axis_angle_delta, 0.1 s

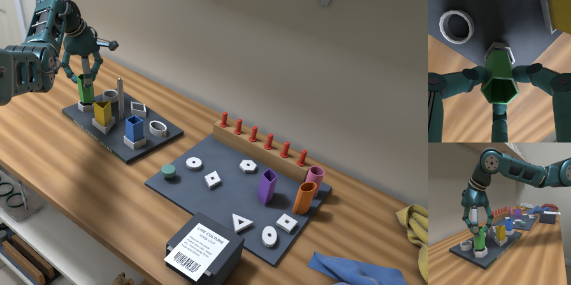R 568 377 116, -2 0 -100, -100 -1 2, 33, tips 0 -25 151, 22 13 151, -21 12 152. Base. Camera -79 -485 711, 68 41 -61, 58 -81 10

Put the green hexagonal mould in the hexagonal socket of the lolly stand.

position: 0.0 -0.1 -0.6; rotation: -0.12 0.61 -0.78 0.9; gripper: 1.8; thumb: 0.0 0.7 -0.3; index: -1.1 -0.6 -0.4; middle: 1.1 -0.6 -0.4
base: 0.0 0.0 0.0
